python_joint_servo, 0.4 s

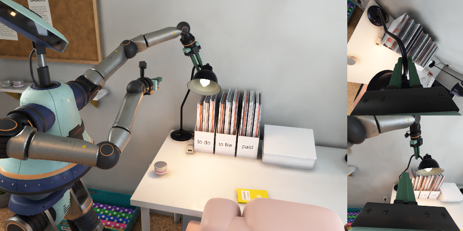R joints 72 -16 -62 86 -123 37 9, 348 342 510, 8 99 -12, 100 -8 1, 0. L joints -34 122 34 43 -73 81 105, 473 669 484, 35 25 -90, 67 61 43, 14. Torso joints 391. Camera 726 -875 892, -23 89 -40, 97 25 0
right.servo_j([1.264, -0.274, -1.086, 1.503, -2.139, 0.644, 0.148])
right.gripper.move(0.000)
left.servo_j([-0.600, 2.132, 0.598, 0.742, -1.273, 1.414, 1.839])
left.gripper.move(0.014)
torso.move(0.391)

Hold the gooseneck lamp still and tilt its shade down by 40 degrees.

right.servo_j([1.264, -0.275, -1.086, 1.506, -2.144, 0.646, 0.153])
left.servo_j([-0.545, 2.104, 0.586, 0.800, -1.292, 1.432, 1.827])
left.gripper.move(0.000)
